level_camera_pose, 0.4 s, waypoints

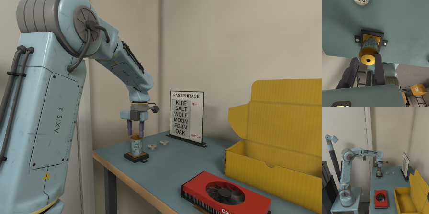R -78 177 595, 0 100 1, 91 1 -42, 40. Base. Camera 1125, 0 12 99, 100 -1 0
R481544399500600501591501458040 B500500500

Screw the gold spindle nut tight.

R481544400500600501600500493040
